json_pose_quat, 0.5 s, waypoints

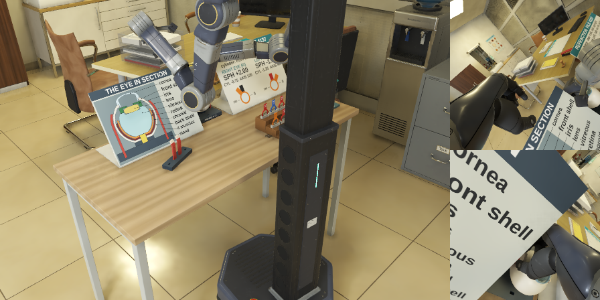R 561 65 118, -1 -2 -100, 99 14 -1, 5, tips 16 33 125, 16 61 126, 6 45 65, -10 42 57, -21 41 52. L 502 229 373, 32 -20 -93, -79 49 -37, 21, tips 15 -22 125, 16 -72 126, 6 -43 74, -10 -40 66, -21 -39 59. Base. Camera -973 886 891, 71 -47 -52, -56 -83 -2
{"right": {"position": [0.561, 0.065, 0.118], "rotation": [0.003, 0.655, 0.755, -0.011], "gripper": 0.005, "thumb": [0.016, 0.033, 0.125], "index": [0.016, 0.061, 0.126], "middle": [0.006, 0.045, 0.065], "ring": [-0.010, 0.042, 0.057], "little": [-0.021, 0.041, 0.052]}, "left": {"position": [0.502, 0.229, 0.373], "rotation": [0.091, -0.477, 0.858, -0.167], "gripper": 0.021, "thumb": [0.015, -0.022, 0.125], "index": [0.016, -0.072, 0.126], "middle": [0.006, -0.043, 0.074], "ring": [-0.010, -0.040, 0.066], "little": [-0.021, -0.039, 0.059]}, "base": [0.000, 0.000, 0.000]}

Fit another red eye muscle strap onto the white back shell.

{"right": {"position": [0.561, 0.063, 0.109], "rotation": [0.004, 0.655, 0.755, -0.010], "gripper": 0.000, "thumb": [0.017, 0.043, 0.122], "index": [0.018, 0.051, 0.123]}, "left": {"thumb": [0.015, -0.021, 0.125], "index": [0.015, -0.072, 0.126], "ring": [-0.010, -0.040, 0.065], "little": [-0.022, -0.039, 0.059]}}
